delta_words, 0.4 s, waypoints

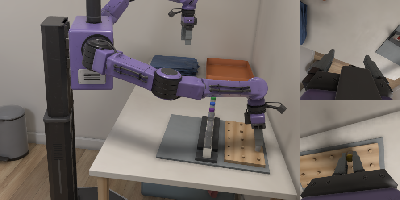R 438 642 1191, 20 98 -4, -20 0 -98, 20. L 198 404 1794, 0 100 0, 11 0 -99, 94. Base. Camera 1506, 1 38 92, 100 -4 0

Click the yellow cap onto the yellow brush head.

R left 2 up 19 away 3 close 20 L right 0 B500500500
